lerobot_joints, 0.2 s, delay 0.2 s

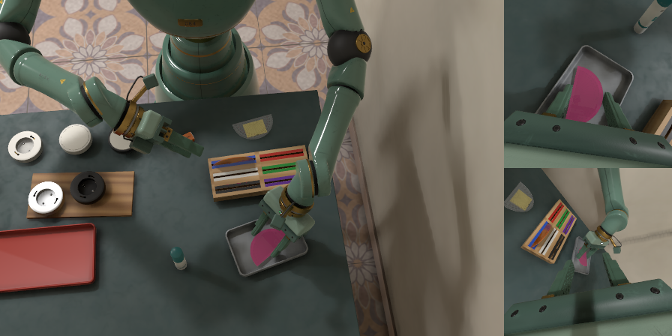R joints 64 26 -59 94 -113 60 -119, 538 33 210, 19 82 -53, 34 45 82, 50. L joints 61 25 -56 54 -124 63 -51, 663 190 20, 37 -41 -83, -74 -67 0, 54. Torso joints 327. Camera 1023 151 1191, -42 0 -91, -2 100 1
{"right_j1.pos": 64.0, "right_j2.pos": 26.1, "right_j3.pos": -58.7, "right_j4.pos": 94.3, "right_j5.pos": -112.9, "right_j6.pos": 60.3, "right_j7.pos": -119.3, "right_grip.pos": 46, "left_j1.pos": 61.2, "left_j2.pos": 25.4, "left_j3.pos": -56.4, "left_j4.pos": 53.8, "left_j5.pos": -124.1, "left_j6.pos": 62.8, "left_j7.pos": -51.2, "left_grip.pos": 49, "t1.pos": 327.0}

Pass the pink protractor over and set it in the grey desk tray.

{"right_j1.pos": 64.0, "right_j2.pos": 26.1, "right_j3.pos": -58.7, "right_j4.pos": 94.3, "right_j5.pos": -112.9, "right_j6.pos": 60.3, "right_j7.pos": -119.3, "right_grip.pos": 46, "left_j1.pos": 61.2, "left_j2.pos": 25.4, "left_j3.pos": -56.4, "left_j4.pos": 53.8, "left_j5.pos": -124.1, "left_j6.pos": 62.9, "left_j7.pos": -51.2, "left_grip.pos": 60, "t1.pos": 327.0}
